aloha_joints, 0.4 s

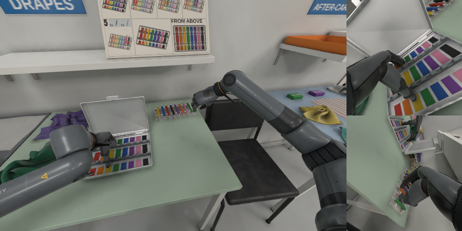R joints 45 61 -26 98 94 -69 -69, 653 -216 868, 50 3 -87, -6 100 0, 8, tips 17 29 124, 25 63 125, 6 44 75, -13 40 67. L joints 24 75 -35 142 39 -80 73, 487 203 801, 0 -2 -100, -100 -8 1, 94, tips 17 8 123, 29 -102 125, 6 -104 125, -18 -102 121. Torso joints 475. Base. Head -8 38. Camera 136 -12 1243, 78 -11 -62, -14 -99 0
[0.423, 1.308, -0.613, 2.475, 0.679, -1.397, 1.273, 0.98, 0.017, 0.008, 0.123, 0.029, -0.102, 0.125, 0.006, -0.104, 0.125, -0.018, -0.102, 0.121, 0.787, 1.059, -0.449, 1.713, 1.645, -1.196, -1.203, 0.08, 0.017, 0.029, 0.124, 0.025, 0.063, 0.125, 0.006, 0.044, 0.075, -0.013, 0.040, 0.067, 0.475, 0.000, 0.000, 0.000, -0.140, 0.665]

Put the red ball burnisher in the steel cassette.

[0.445, 1.344, -0.532, 2.494, 0.783, -1.426, 1.255, 0.98, 0.017, 0.009, 0.124, 0.029, -0.102, 0.125, 0.006, -0.103, 0.125, -0.018, -0.102, 0.121, 0.787, 1.059, -0.449, 1.713, 1.645, -1.196, -1.203, 0.08, 0.017, 0.029, 0.124, 0.025, 0.064, 0.124, 0.006, 0.043, 0.075, -0.013, 0.040, 0.067, 0.475, 0.000, 0.000, 0.000, -0.139, 0.663]
